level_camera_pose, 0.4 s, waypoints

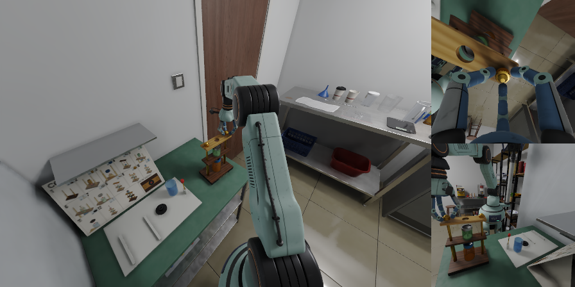R 62 488 691, 0 100 0, 74 0 67, 31, tips 0 -24 146, 20 12 146, -21 11 146. Base. Camera 781, 0 64 77, 100 0 0
R516622423500600500574500567031t500500500i500500500m500500500 B500500500

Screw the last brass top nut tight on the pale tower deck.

R516622423499600500499500600032m500501500
